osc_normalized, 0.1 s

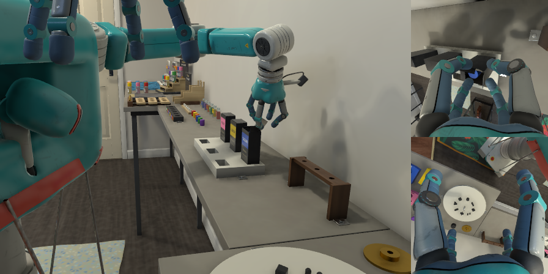R 295 -141 323, 0 0 -100, 0 100 0, 126, tips 0 -73 123, 72 0 123, 0 72 123, -72 0 123. L 455 434 149, -2 41 -91, 90 -38 -20, 34, tips 0 24 123, 23 0 123, 0 -23 123, -23 0 123. Base. Camera 424 -423 321, -14 96 -25, 99 15 1

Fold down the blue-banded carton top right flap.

[0.000, 0.000, 0.000, 0.000, 0.000, 0.000, -1.00, 0.000, 0.000, 0.000, 0.000, 0.000, 0.000, 0.000, 0.000, 0.000, 0.000, 0.000, 0.000, -0.020, 0.047, -0.005, 0.000, 0.000, 0.000, 0.46, 0.000, 0.000, 0.000, 0.000, 0.000, 0.000, 0.000, 0.000, 0.000, 0.000, 0.000, 0.000, 0.000, 0.000, 0.000]
